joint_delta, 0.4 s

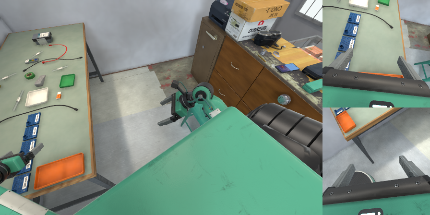R joints -16 26 13 134 -116 81 -33, 413 -258 216, 44 60 -67, 77 -63 -7, 110. L joints 10 -9 25 112 26 -80 139, 606 301 176, 74 -29 -61, -32 -95 6, 110. Torso joints 835. Base. Head -35 54. Camera 112 -43 766, 48 -34 -81, -57 -82 0

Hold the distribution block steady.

R501500500499500500500500 L500500500499499500500500 B533448566
